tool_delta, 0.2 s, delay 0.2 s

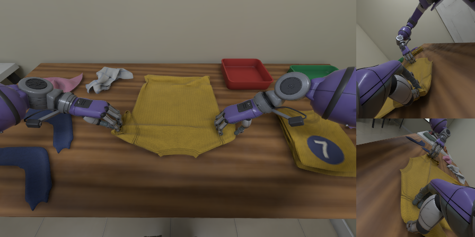R 183 419 270, 0 100 0, -100 0 8, 39, tips 15 20 124, 21 74 126, 4 73 126, -13 74 122. L -222 400 276, 39 92 -1, -92 39 3, 0, tips 15 -49 120, 23 -58 126, 3 -56 125, -13 -50 121. Base. Head 0 52. Camera 435, 0 78 62, 100 0 0

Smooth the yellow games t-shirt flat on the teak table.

R500500500500500500499t500501500i500500500m500500499 L497508503504500500500t505471481i496528487m502514493r500500500 B500500500 E500500
